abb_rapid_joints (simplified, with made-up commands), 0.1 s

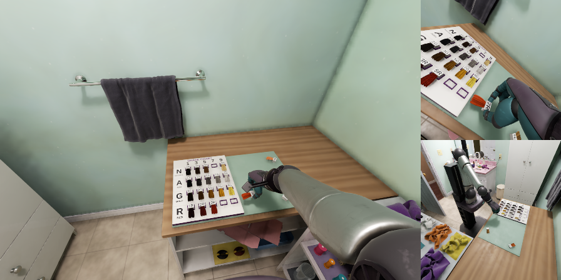R joints 4 -6 -14 133 37 25 -57, 400 -50 86, -1 0 -100, 99 15 -1, 8, tips 15 30 124, 15 63 125, 6 45 63, -10 43 56, -22 42 51. Torso joints 519. Base. Camera 27 147 639, 79 -6 -61, -7 -100 0
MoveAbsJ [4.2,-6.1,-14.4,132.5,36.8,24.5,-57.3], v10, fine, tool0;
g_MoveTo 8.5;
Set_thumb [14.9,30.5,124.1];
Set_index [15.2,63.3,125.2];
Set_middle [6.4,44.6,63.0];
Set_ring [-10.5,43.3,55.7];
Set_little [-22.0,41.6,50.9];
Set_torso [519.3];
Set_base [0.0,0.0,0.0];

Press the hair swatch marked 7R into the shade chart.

MoveAbsJ [0.2,-0.7,-19.0,127.5,48.4,41.6,-90.7], v300, fine, tool0;
g_MoveTo 0.0;
Set_thumb [16.2,46.1,119.0];
Set_index [17.3,48.4,120.3];
Set_middle [6.3,44.1,63.3];
Set_ring [-10.7,43.6,55.4];
Set_little [-21.6,41.6,50.9];
